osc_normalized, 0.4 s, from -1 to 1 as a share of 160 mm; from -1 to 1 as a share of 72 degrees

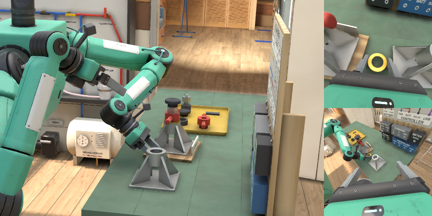R 367 -291 1219, 52 63 -57, 76 -65 -2, 110. L 482 41 906, 74 -7 -67, -10 -99 -1, 57. Camera 616 -1631 1559, -7 96 -28, 100 9 3

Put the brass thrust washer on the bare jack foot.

[0.000, 0.000, 0.000, 0.000, 0.000, 0.000, -1.00, 0.047, -0.008, 0.484, -0.044, 0.051, 0.029, 0.18]
